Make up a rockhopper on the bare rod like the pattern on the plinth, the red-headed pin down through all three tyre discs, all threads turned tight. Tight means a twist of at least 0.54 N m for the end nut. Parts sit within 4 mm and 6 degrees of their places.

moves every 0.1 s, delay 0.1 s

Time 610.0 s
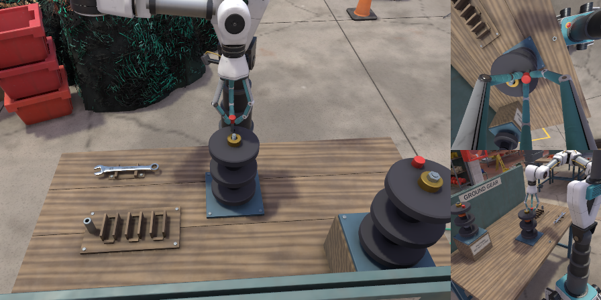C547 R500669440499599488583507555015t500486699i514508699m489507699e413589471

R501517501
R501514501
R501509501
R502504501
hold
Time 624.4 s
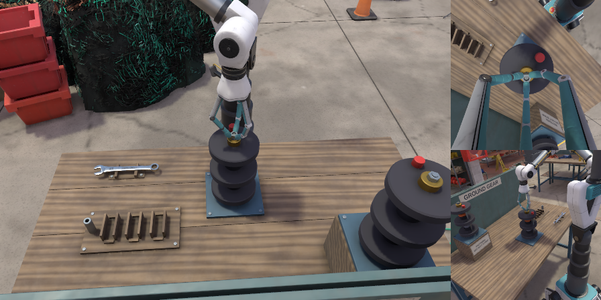C547 R501671427500600500600500507013t500488698i513507699m489508698e437555477

R500500500500572501500i481492493m515487493e532477512
R500500500500572500500e524483510
R500500501500573500500e511493505
R500500501500572500500e501500500
R500500501500572500500e499501499
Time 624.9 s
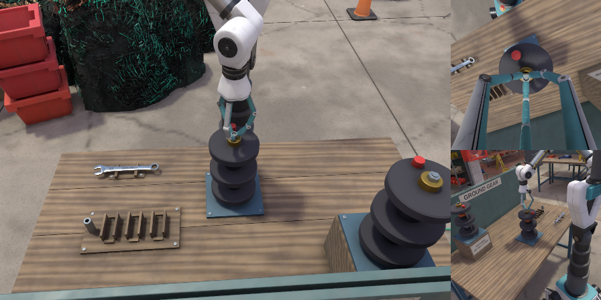C547 R501671427500600500554500416013t500487699i512506699m489507698e448546481

R500500501500572501500e500501499
R501500501500572501500e501501499
R501500501500569501500t500509498i486495495m511491496e504499500
R501500501500549500500t500503500i495498499m504497499
Rt500499500i501500500m500501500
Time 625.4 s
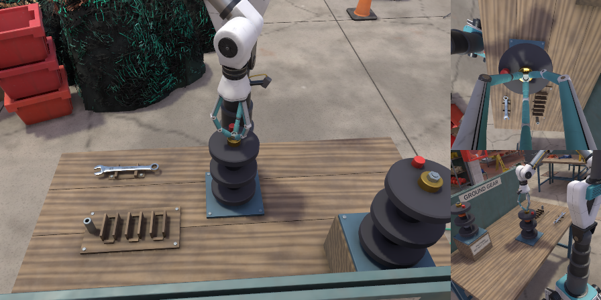C547 R501671427500600500452500412014t500486699i512506699m489506698e448546481

Ri502501500m499501499
Rt500498499m499501499
Ri502502500m498501500
Rt500497500i502502500m497501500
Rt500498500
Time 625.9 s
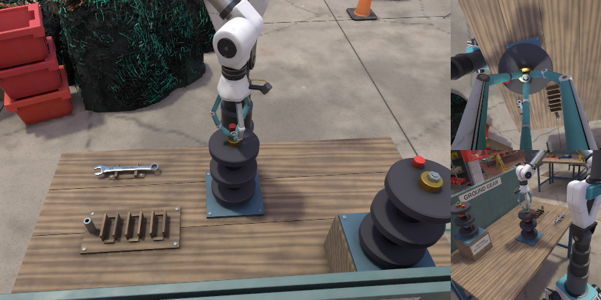C547 R501671427500600500434500425020t500483699i515508699m487508698e449546481

R501499500500496501500t500498500m498501500
R501499500500477501500t500498500i501501500m498501501
R501499500500455500500m498501501e477516490
R501499501500438500500t500499501m498501501
R501499500500432499500e470524488
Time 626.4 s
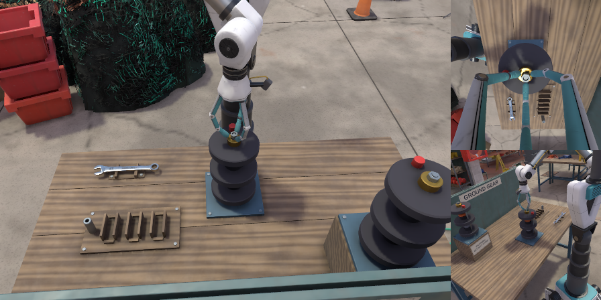C547 R501671427500600500462500408026t500480699i517509699m483509699e446548480

R501499500500431500500
R502499500500431500500e475526489
R502499500500430500500
R501499500500430500500e480524491
R501499501500430500500
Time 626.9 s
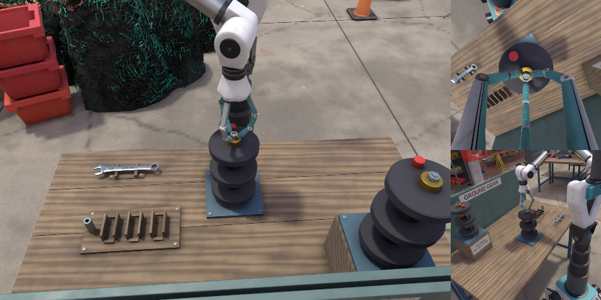C547 R501671427500600500560500420027t500480700i517509699m483510699e434558475

R501499501500431500500e485521493
R502499501500431500500
R501499501500430500500e488521494
R502499501500430500500
R501499501500430500500e491519495
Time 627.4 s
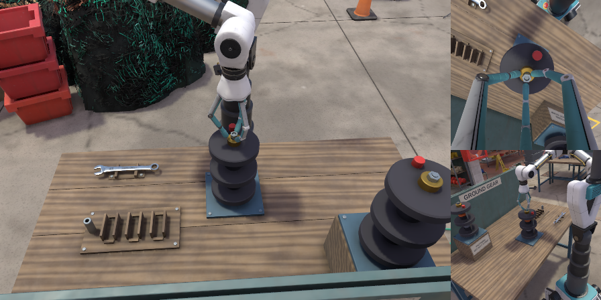C547 R501671427500600500599500512027t500480700i517510699m483510699e427568472

R501499501500430500500
R502499501500430500500e492517496
R502500501500430500500
R501500501500431500500e494517496
R501499500499431500500
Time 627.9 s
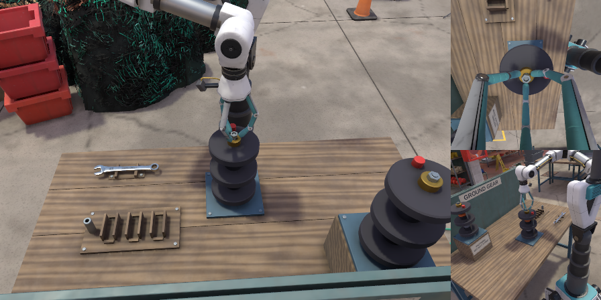C547 R501671427500600501529499596027t500480700i517510699m483510699e422578470

R501499500499434500500t500503500i498499500m502499500e495515497
R502499501500453500500t500505500i497498500m504498500
Rt500505500
R502499501500493500500t500505500i497498500m504498500
Rt500505500i497498501m500501500
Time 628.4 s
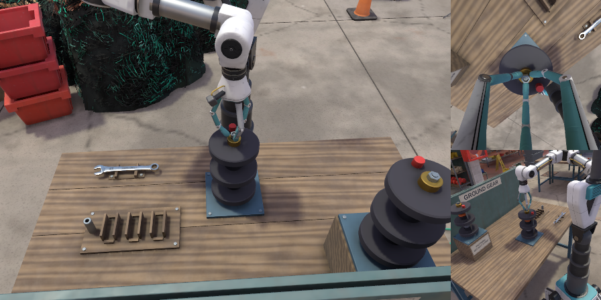C547 R501671427500600500468500595019t500485700i514508699m485508699e421582469

Rt500501500i497498501m499500500
Ri496498501
Ri495497500
Rt500507498i494497497m506497498
Rt500511496i490495495m511494496
hold
Rt500511496i489494495m511494496
Ri488493495m511493496
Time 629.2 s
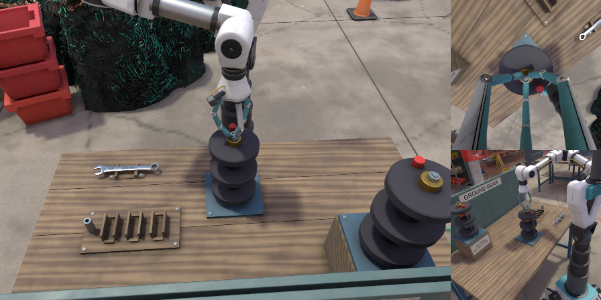C547 R501671427500600500468500595014t500488699i511506699m486508699e421582469

hold
Rt500512496i486492494m513491495
Rt500510497i488493495m511492496
R501499501500504500500
R501499501500524500500e502494501
R501499501500547501500m510492496
R501499501500565501500e505485503
R501499502499571501500
R501499501499573500500e506483504
